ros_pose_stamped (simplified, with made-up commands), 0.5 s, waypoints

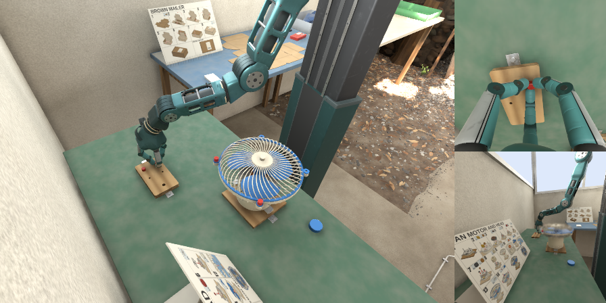R 495 -74 811, 0 -1 -100, -92 38 0, 9, tips 0 -12 152, 12 7 152, -11 7 152. Base. Camera 531 593 1479, -31 -65 -69, -92 39 5
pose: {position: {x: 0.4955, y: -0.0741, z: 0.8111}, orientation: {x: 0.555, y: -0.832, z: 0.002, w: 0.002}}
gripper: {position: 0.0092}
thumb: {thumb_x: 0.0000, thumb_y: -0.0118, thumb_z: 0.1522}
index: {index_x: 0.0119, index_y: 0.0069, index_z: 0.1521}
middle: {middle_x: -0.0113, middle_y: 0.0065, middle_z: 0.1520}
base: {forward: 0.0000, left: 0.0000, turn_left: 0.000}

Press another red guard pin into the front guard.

pose: {position: {x: 0.4950, y: -0.0740, z: 0.8188}, orientation: {x: 0.555, y: -0.832, z: 0.001, w: 0.003}}
gripper: {position: 0.0000}
thumb: {thumb_x: 0.0000, thumb_y: -0.0002, thumb_z: 0.1461}
index: {index_x: -0.0032, index_y: -0.0022, index_z: 0.1431}
middle: {middle_x: 0.0037, middle_y: -0.0025, middle_z: 0.1430}
